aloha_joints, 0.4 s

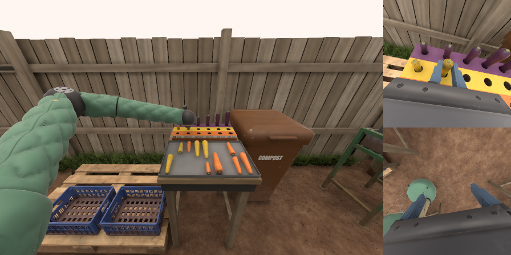R joints 34 126 -26 124 122 -85 14, 426 -606 294, 0 0 -100, 0 -100 0, 110. L joints 106 40 -116 102 -143 64 -85, 956 216 107, 83 17 -54, 20 -98 0, 22. Torso joints 512. Base. Head 12 27. Camera 148 17 500, 87 19 -46, 21 -98 0
[1.848, 0.706, -2.017, 1.786, -2.497, 1.115, -1.487, 0.20, 0.601, 2.199, -0.455, 2.158, 2.123, -1.477, 0.236, 1.00, 0.512, 0.000, 0.000, 0.000, 0.213, 0.473]

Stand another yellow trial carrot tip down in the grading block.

[1.834, 0.704, -2.019, 1.784, -2.512, 1.114, -1.477, 0.34, 0.602, 2.200, -0.456, 2.158, 2.123, -1.476, 0.236, 1.00, 0.512, 0.000, 0.000, 0.000, 0.212, 0.473]
